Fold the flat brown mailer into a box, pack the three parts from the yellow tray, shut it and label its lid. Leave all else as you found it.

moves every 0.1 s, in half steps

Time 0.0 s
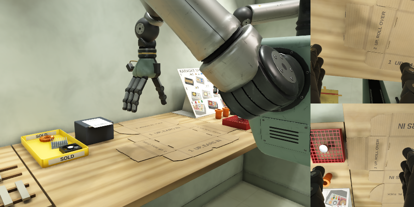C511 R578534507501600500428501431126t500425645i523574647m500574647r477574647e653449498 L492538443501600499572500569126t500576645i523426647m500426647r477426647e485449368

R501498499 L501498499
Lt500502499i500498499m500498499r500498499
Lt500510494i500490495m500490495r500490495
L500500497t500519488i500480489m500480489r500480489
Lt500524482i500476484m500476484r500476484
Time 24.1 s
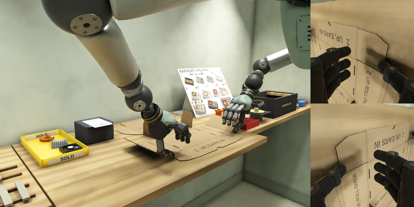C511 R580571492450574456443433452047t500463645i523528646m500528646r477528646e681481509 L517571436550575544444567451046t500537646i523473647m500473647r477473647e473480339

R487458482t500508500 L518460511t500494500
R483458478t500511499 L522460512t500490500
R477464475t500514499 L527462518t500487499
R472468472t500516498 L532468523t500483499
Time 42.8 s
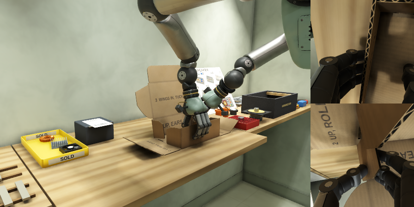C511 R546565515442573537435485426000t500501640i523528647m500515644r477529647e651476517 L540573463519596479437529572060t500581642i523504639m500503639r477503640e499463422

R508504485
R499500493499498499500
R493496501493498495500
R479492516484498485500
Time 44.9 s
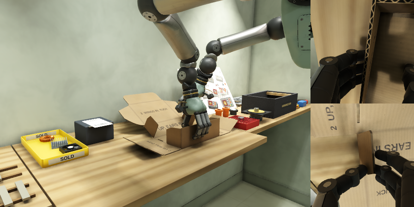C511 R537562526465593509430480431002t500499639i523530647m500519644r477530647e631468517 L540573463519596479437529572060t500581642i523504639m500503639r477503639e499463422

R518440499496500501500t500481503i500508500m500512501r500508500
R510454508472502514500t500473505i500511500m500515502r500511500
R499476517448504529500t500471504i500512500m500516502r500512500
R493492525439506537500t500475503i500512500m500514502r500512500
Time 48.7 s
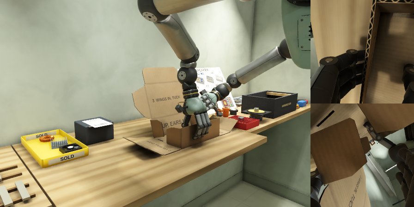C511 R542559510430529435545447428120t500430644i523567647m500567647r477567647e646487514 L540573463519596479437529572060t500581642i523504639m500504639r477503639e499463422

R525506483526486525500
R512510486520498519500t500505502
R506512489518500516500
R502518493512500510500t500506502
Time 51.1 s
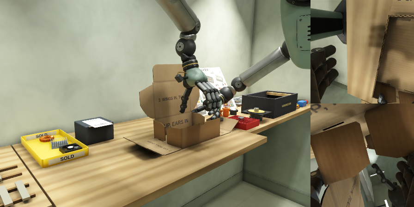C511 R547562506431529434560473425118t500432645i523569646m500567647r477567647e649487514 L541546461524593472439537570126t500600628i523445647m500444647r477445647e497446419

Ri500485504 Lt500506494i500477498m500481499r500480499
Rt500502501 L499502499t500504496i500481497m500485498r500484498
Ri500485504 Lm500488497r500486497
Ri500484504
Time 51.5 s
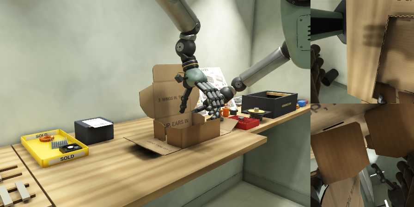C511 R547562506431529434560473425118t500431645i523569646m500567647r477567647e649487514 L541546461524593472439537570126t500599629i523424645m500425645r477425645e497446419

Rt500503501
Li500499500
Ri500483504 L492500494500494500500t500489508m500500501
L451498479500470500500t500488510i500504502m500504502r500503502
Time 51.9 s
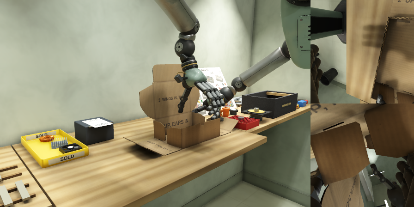C511 R547562506431529434560473425118t500431645i523568646m500567647r477567647e649487514 L539546461525593473436537568126t500598629i523422645m500422645r477422644e496446418

Ri500483504 L408498465501444501500t500488510i500508502m500508502r500507502
Ri500483504 L386498455501430501500t500490508i500510502m500511501r500510502
L383498452501426501500t500490507i500510500m500511500r500510501
Rt500504501i500482504 L387496457501428501500t500488507i500510500m500510500r500510500e439512380
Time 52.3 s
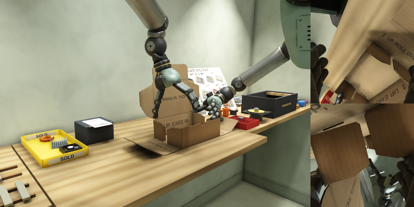C511 R547562506431529434560473425118t500431645i523568646m500567647r477567647e649487514 L515545452534593489411536527126t500586639i523434647m500435646r477433647e478449395

L390498457500430500500t500487507i500510500m500510500r500510500e453508383
L393500460500428500500t500487505i500511500m500510500r500510500
L401508463501428501500t500487503i500511500m500511500r500511500
L415526478500428503500t500487502i500511500m500511500r500511500
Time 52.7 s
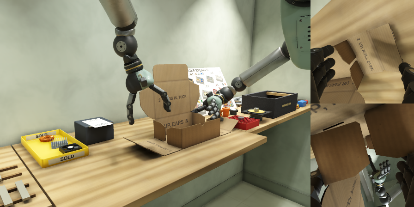C511 R547562506431529434560473425118t500431645i523567646m500567647r477567647e649487514 L493547444534594508409535477106t500571645i523447646m500448646r477446647e470452370

L431548493500430503500t500488500i500505500m500505500r500505500
Ri500483504 L454566506501440501500t500488500i500505500m500505500r500505500
L475576512501454501500t500488500i500504500r500505500
L491576511501474501500t500488500r500504500e501536510
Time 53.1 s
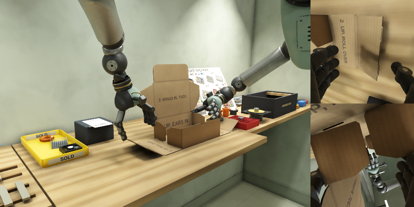C511 R547562506431529434560473425117t500432645i523567646m500567647r477567647e649487514 L484562446527594521425534443087t500558645i523453646m500453646r477453646e469462362

L501570507t500488500
L503562503t500492500i500505500m500505500r500505500
Rt500503502 L504552502501500499500t500500499i500501500m500501500r500501500
L511524506512500484500t500499500i500499500
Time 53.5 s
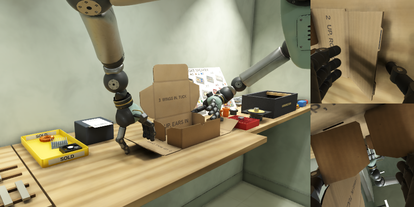C511 R547562506431529434560473425118t500431645i523567646m500567647r477567647e649487514 L484573447529593522427536442077t500551645i523456646m500456646r477456646e470468365

L519500512525500469500t500498500i500499500m500499500r500499500
Rt500503501 L526492517531502463500t500495500i500499500m500499500r500499500
Ri500484504 L530490521530502462500t500495500
L532486523526502466500t500496500
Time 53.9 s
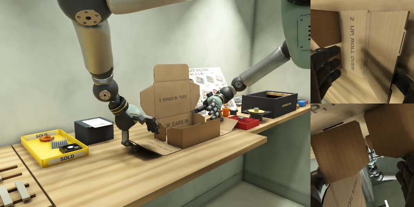C511 R547562506431529434560473425118t500432646i523567646m500567647r477567647e649487514 L490571451550577539439563452074t500547644i523455646m500455646r477455646e470474359

L529476520524500470500
L525454518524500473500t500499500
L525440515522500474500t500500501
Rt500502500 L527436518523500471500
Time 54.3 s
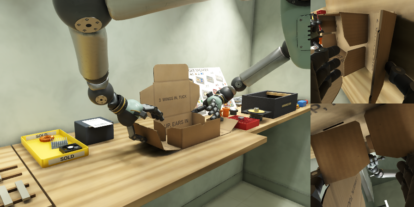C511 R547562506431529434560473425118t500432645i523567646m500567647r477567647e649487514 L495560455563559551454581464076t500548645i523455646m500455646r477455646e471477354

L532438523526502466500e505516490
L536444527530502462500
L540452529532500460500t500497500
Ri500484504 L548470532529500463500
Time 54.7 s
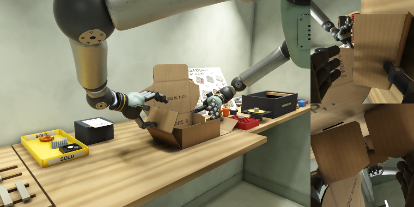C511 R547562506431529434560473425118t500431645i523567647m500567647r477567647e649487514 L501548460575529560477596482073t500545645i523455646m500455646r477455646e472482351

L549484533524502467500
L534492523515500481500
L515498508506500492500
Lt500502500
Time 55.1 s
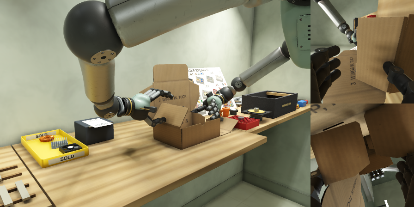C511 R547562506431529434560473425118t500431645i523567647m500567647r477567647e649487514 L507546464578515561488599491073t500545645i523455646m500455646r477455646e475490353

Lt500502500
Rt500501501i500486504m500502500r500502500 L503504500t500499500i500502500m500502500r500502500
R506516497t500496501i500491505m500505500r500505500 L503518497500498500500t500495500i500505500m500505500r500505500
R509516495t500495501i500492505m500506500r500505500 L503534494t500492500i500509500m500509500r500509500
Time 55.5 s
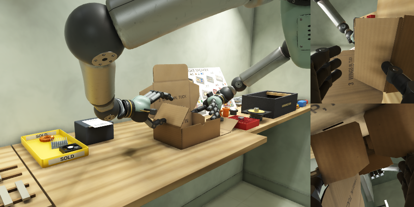C511 R547562506431529434560473425125t500428645i523569648m500571646r477571647e649487514 L507549463577514562489599491066t500541645i523458646m500458646r477458646e475491353

R507516493t500496500i500492504 L502542493500496500500t500491500i500511500m500511500r500511500
R507516493t500498500i500492503 L502546490t500503500i500512500m500512500r500512500
Rt500500501i500493503 L503548489499496499500i500512500m500512500r500512500
Rt500501501i500494502 L503546489t500495500i500502500m500502500r500502500
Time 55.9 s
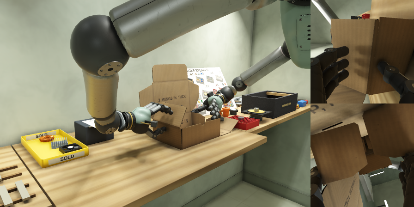C511 R547562506431529434560473425126t500422644i523569648m500574646r477573647e650487514 L507557462576514563489599491049t500536644i523470647m500469647r477469647e477495353

Rt500503502i500495502 L502540490500496500500t500488499
Rt500505502 L503538492t500486499i500498500m500498500r500498500
R505518493i500495502 L508524500497498506500t500490498i500502499m500502499r500502499
Rt500506502i500496501 L512508508492500510500t500492498i500505499m500504499r500504499
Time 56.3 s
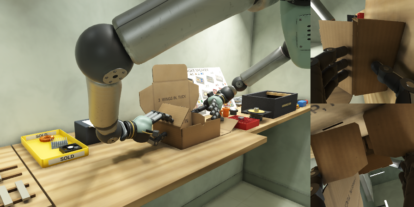C511 R547562506431529434560473425126t500423645i523571648m500573646r477573647e650487514 L508565461575516565487599489036t500523643i523469646m500469646r477470646e478499354

L511506509490500512500t500493499i500506499m500505499r500505499
Ri500496501 L507514505488500514500t500499501i500503500m500502500r500502500
Rt500504501i500497501 L504524502490500512500t500501501i500502500r500501500
L504534502m500502500
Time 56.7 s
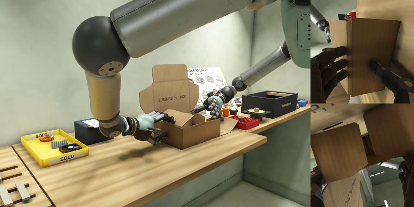C511 R547562506431529434560473425126t500425645i523571648m500573646r477573647e650487514 L508566462573525563480597484036t500520643i523466647m500467646r477467646e477495355

Ri500498501 L508536503493498504500
L510534505491498505500
Ri500499500 L508530503490500509500
Rt500503502 L507524502490500509500i500512499r500511499
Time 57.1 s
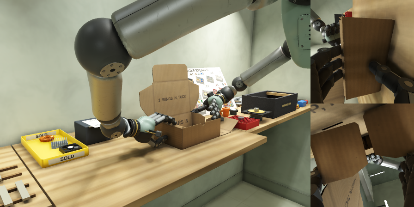C511 R547562506431529434560473425126t500426645i523572647m500573646r477573647e650487514 L509569462572529563477596482043t500520643i523459647m500460647r477460647e477496357

Ri500499500 L507518502487498509500t500499500i500514499m500513499r500512499
L508518500487498509500r500513499e493486507
L507518502490498509500t500497499i500515499m500514499
Ri500499501 L507516502488500511500r500514499
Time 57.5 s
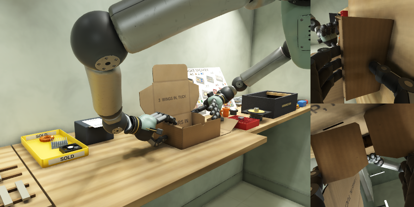C511 R547562506430529434560473425126t500425645i523572647m500573646r477573647e650487514 L509569463571535562473594478042t500520643i523460647m500460647r477461647e476493357

L506506500479500519500t500496499i500515499m500515499
Rt500504501 L506496500469498531500t500495499i500515499r500514499
L503492497460498542500i500514498
L500494494455498549500t500495498i500512498m500511498r500511498
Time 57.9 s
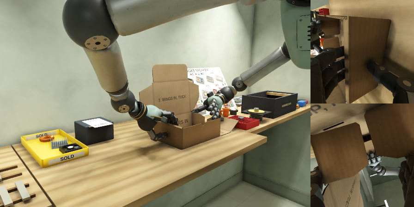C511 R547562506431529434560473425126t500427645i523574646m500573646r477573647e650487514 L509568463559563551453578459029t500516642i523469646m500469646r477469646e472484358

L500504494452500554500t500494498i500511498m500511498r500511498
L502510496451500556500t500512503i500505500m500505500r500505500e499444593
Rt500502501 L503512497451500556500i500505501m500505501r500504501
Rt500501501 L500508497467500535500r500503501
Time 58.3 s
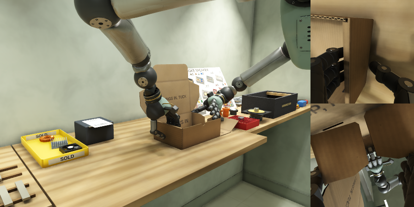C511 R547562506431529434560473425126t500427645i523574646m500573646r477573647e650487514 L510569463529592525430539440033t500523644i523473647m500473647r477473647e472473375

Ri500496501 L500502497487500515500t500506501r500504500
Li500504500m500504500r500504500
hold
R499498499500500500500t500501500i500496502 L499500499500500500500i500505499
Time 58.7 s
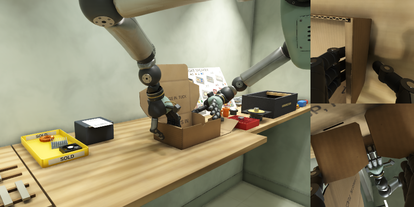C511 R547562506431529434560473425126t500426645i523574646m500573646r477573647e650487514 L510569462527594523429535439036t500527645i523473647m500473647r477473647e473471379

Ri500496502 Lm500505499r500505499
hold
Rt500499499
hold
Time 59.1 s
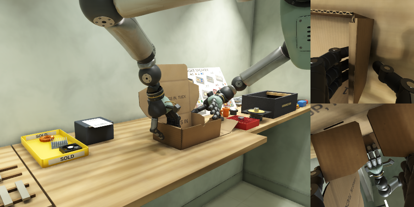C511 R547561506431529433561472425126t500427645i523573647m500573646r477573647e650487514 L510569463527594523429535439034t500527645i523476647m500476647r477476647e473471380

R501506499503502503500 L500500497497500503500m500502499r500502499
R504516496506502503500t500499500 L500502497490500512500i500502499
R507522493507504505500 L503504500479498525500i500501499m500501499r500501499
R506522495 L510508508470498535500r500501500
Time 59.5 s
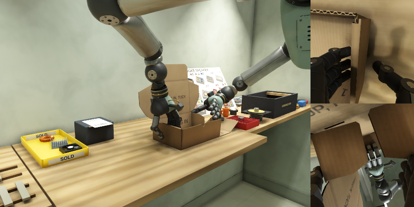C511 R547562506430529435560475424126t500425645i523575646m500573646r477573647e651487514 L510570463515598513426519436034t500527645i523476646m500476646r477476646e475469387

R506522495504502504500 L512516510467500538500r500501500
L511528509479500525500m500501500
Ri500494502 L504532504i500500501m500500501r500500501
R502520490i500493503 L500522497m500499500r500499500
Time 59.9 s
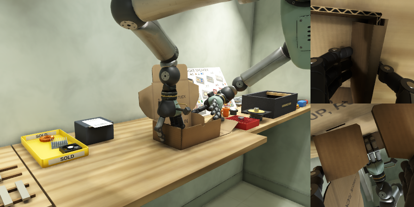C511 R548562506431529434560473425126t500425645i523575645m500573646r477573647e651487514 L511575464500600500425500434034t500527645i523476646m500476647r477475647e484470404

Ri500492503 L499506496i500499501
hold
Ri500492503
Lt500498500i500501500m500499500
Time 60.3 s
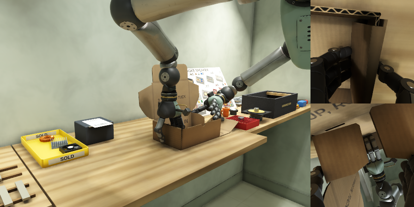C511 R548562506431529434560473425126t500425645i523574646m500573646r477573647e650487514 L511576464500600500424500434035t500527645i523475647m500475646r477475646e484470404

Lt500496500
Ri500492503
Lt500496500
Lt500496500
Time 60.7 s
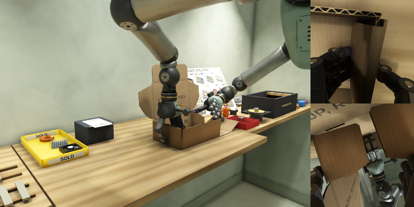C511 R548562506431529434560473425126t500425645i523574646m500573646r477573647e651487514 L511576464500600500424500434031t500523645i523475647m500474646r477475646e484470404

Lt500496500
Ri500492504 Lt500496500
Lt500496500
Lt500496500
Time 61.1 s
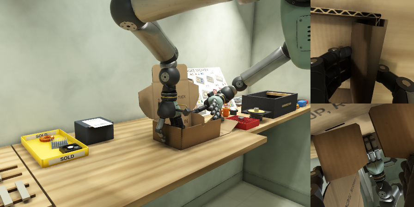C511 R548562506431529434560473425126t500425645i523574647m500573646r477573647e650487514 L511576464500600500424500434028t500519645i523475647m500474646r477475646e484470404

Lt500496500
Ri500492503 Lt500496500
Lt500493497i500506498m500504499r500505499
Lt500481491i500513496m500510497r500511497
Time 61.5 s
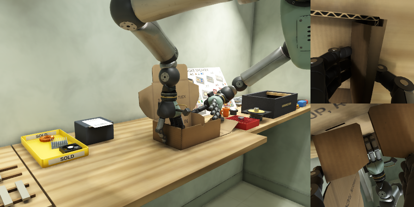C511 R548562506431529434560473425126t500425645i523572647m500573646r477573647e650487514 L511576464500600500424500434023t500516644i523475647m500475646r477475646e484470404

Ri500493502 Lt500472484i500519494m500516496r500518495
L501500499t500472483
Lt500472484i500517495m500514496r500516495
Ri500496501
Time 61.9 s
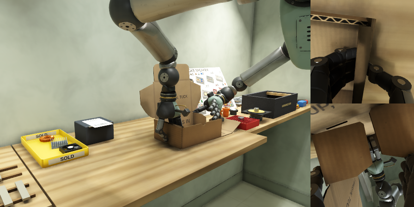C511 R547562505431529434561473425126t500425645i523572647m500573646r477573647e650487514 L511576464500600500425500434004t500507640i523486644m500485644r477485644e483470403

Lt500479488i500510497m500509498r500511497
L506500503t500479488
Ri500495502 Li500510497r500512497
Lt500477487i500511497m500509497r500512496
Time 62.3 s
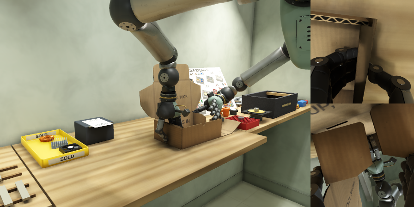C511 R547562506431529434560474425126t500425645i523572647m500573646r477573647e651487514 L511576464500600500424500434004t500507641i523487645m500486644r477485645e483471404

Ri500495502
Ri500495502 L504500502
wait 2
Ri500495502
hold
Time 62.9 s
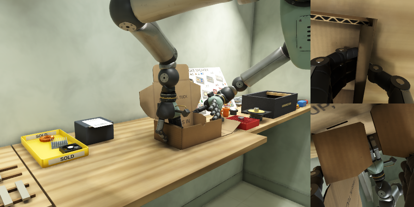C511 R548562506431529434560474425126t500425645i523573647m500573646r477573647e651487514 L511576464500600500424500435004t500507642i523486645m500486644r477485645e483471404

hold
Lt500484492i500508497m500507498r500509497
Ri500495502 Lt500496498i500502499m500502499r500502499
Lt500501500i500499500m500499500r500499500
L504500502
Lt500500499i500499500m500499500r500499500
Lt500500499i500499500m500499500r500499500
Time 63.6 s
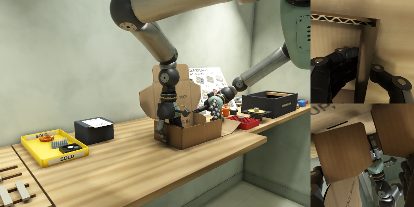C511 R548562506431529434560474425126t500425645i523573646m500573646r477573647e651487514 L511576464500600500424500435009t500510643i523485645m500484645r477483645e484471404

L503500500t500502499i500496500m500496500r500496500
Lt500512501i500492501m500491501r500492501
Lt500517501i500490501m500489501r500490501
Lt500517502i500493501m500492501r500493501
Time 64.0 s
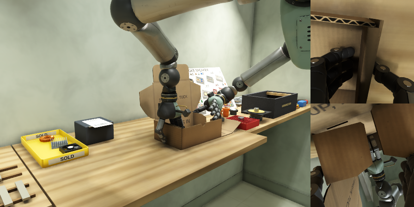C511 R548562506431529434560474425126t500425645i523573646m500573646r477573647e651487514 L511576464500600500424500435028t500521643i523477646m500475645r477476646e484471404

Lt500509502m500496501
Lt500503501m500499501r500500501
Lm500501500
Lm500502500r500501500
Lm500501500
hold
L501492499
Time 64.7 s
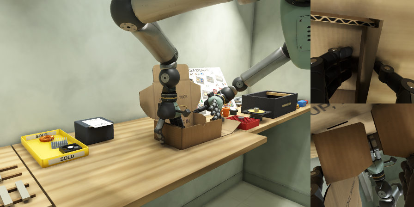C511 R548562506431529434560474425126t500425645i523573646m500573646r477573647e651487514 L511576464500600500424500435035t500527645i523475646m500474646r477475646e484471404

L501468499
Ri500495503 L501442499e496464501
L501434499
L503432500
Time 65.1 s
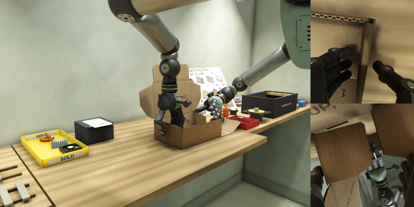C511 R548562506431529434560474425126t500425645i523575647m500573646r477573647e651487514 L512566464500600501424501435035t500527645i523475646m500474646r477475646e483464403

L504434499e500442503
Ri500493502 L497440494e500426500
Ri500492502 L480460481e494442484
L469484472e487474474
